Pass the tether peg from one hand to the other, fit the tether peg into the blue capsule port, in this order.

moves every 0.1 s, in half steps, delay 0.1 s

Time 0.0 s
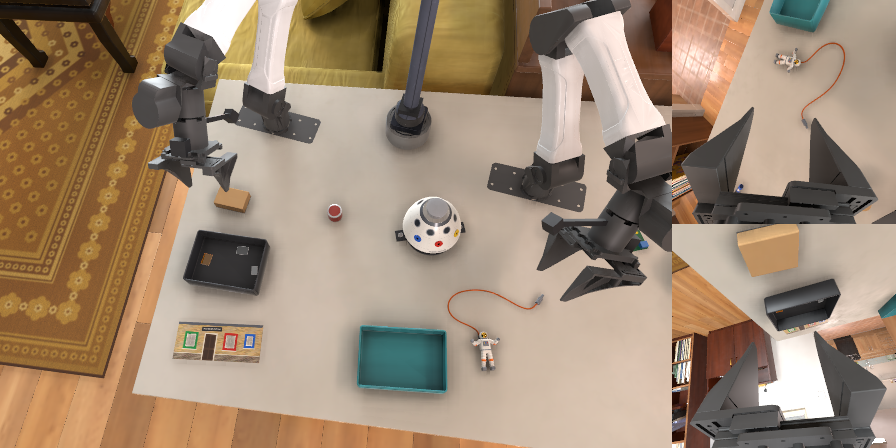C566 R426706361496577436598492484075 L578706309464580451477543587075

hold
R507496494502500494500 L499502502499506497500
R518492486503500486495 L498506506497514492495
R530488473504500478500 L496510509493522484500
R539484466505502472496 L497510514490528481497
R543482461507502471500 L497510514488534480500
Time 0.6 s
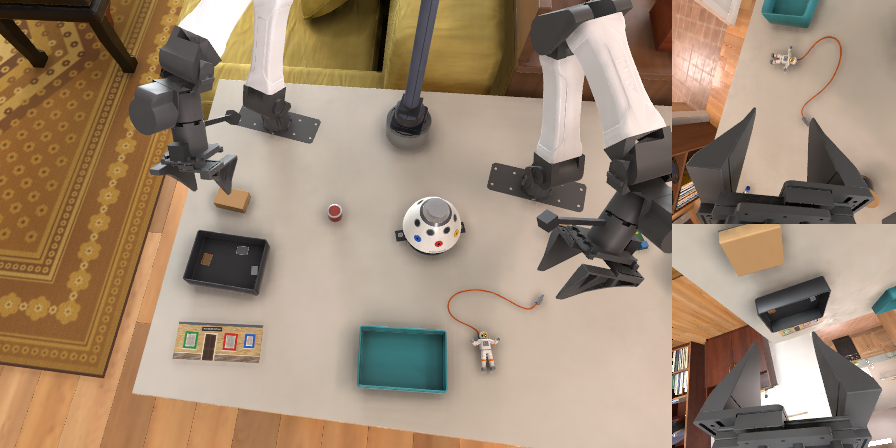C566 R429705358503578437597483484067 L577707310464580452488547588067

R544480459510502469500 L497510514488536480497
R547480458511502468500 L495512513489536479500
R548482459512502468495 L497510514489536479496
R550484461512504470500 L499512513487536478500
R551484462514504471497 L500512511486536480497
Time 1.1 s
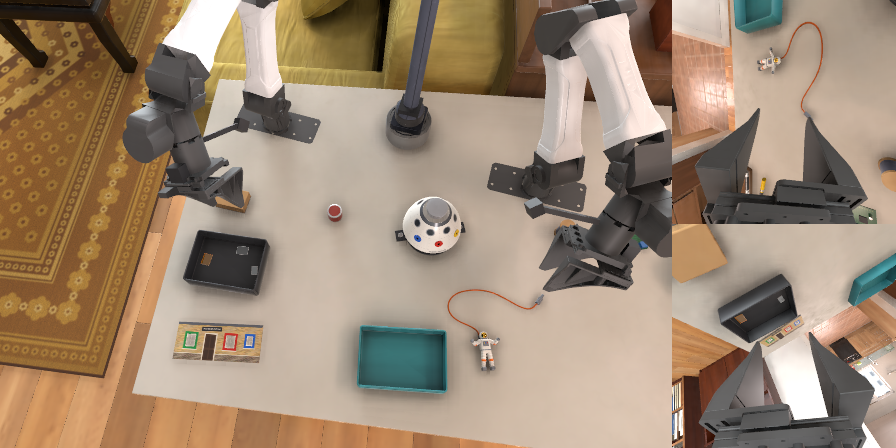C566 R439700349521580443590462480062 L576710313464582455520554582060

R551484464515504472500 L500512511488534480500
R553484465518502471497 L502512512488534480497
R553484465517504472500 L505510510486536480500
R554486465519504473497 L505510510486536480497
R556488468519504473500 L505512509486536480500
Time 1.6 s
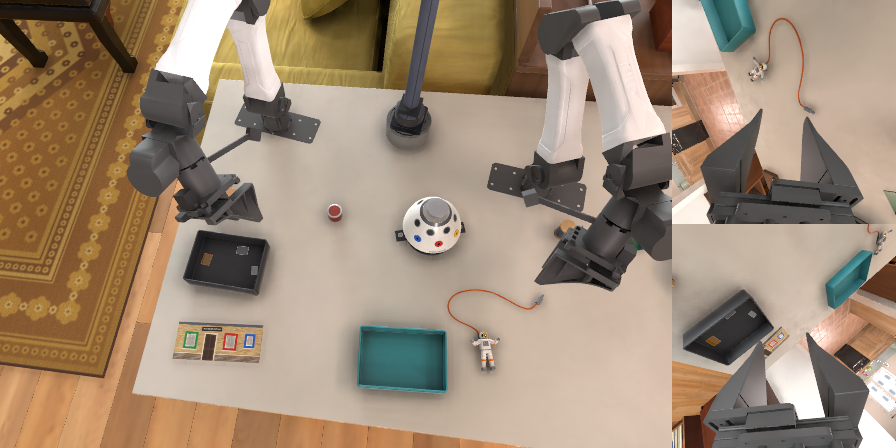C566 R451697340537580452580447472053 L576712316464583456550556566051

R555490470521504474500 L505512509488536480497
R555490470523504475500 L508512507486536480500
R553492469522504476495 L508510507486536480497
R555494470524504477500 L508510507486538480500
R557494471524504477497 L510510506488538480496
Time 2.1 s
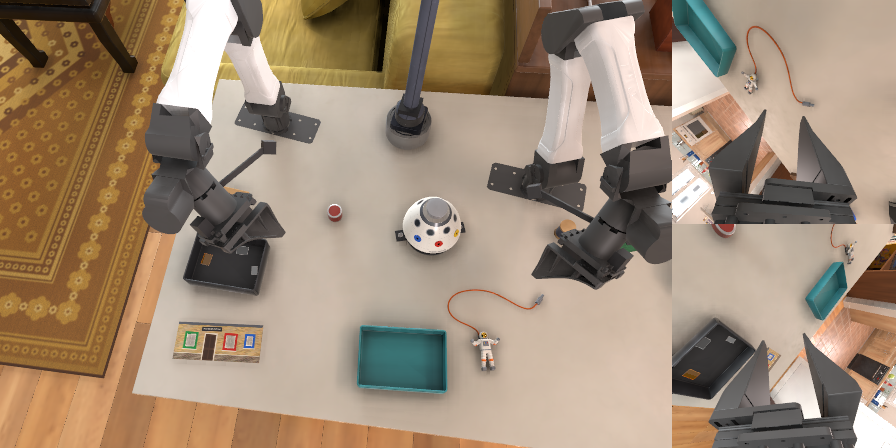C566 R463695333551578464568438460048 L577715318464584458574552542045

R556496473526506478500 L511510504488536480500
R553498474525506480497 L512510503488536482497
R553500476527504481500 L512510503488536482500
R554502476526504482500 L512510503488538482497
R558502478528504483500 L511508500488538482500
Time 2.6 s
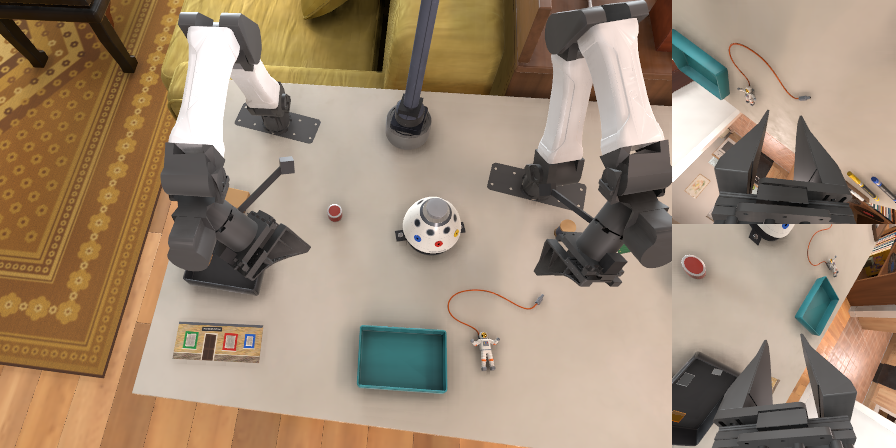C566 R475694326562575478556438445042 L580717319464585461589544513035

R560502478530504484495 L511508500488538482497
R562504479530504484500 L511508500488536480500
R564506480529506486497 L513508499488536480497
R563506482531506486500 L513506499488538482500
R562508485530504488497 L512506496488538482497
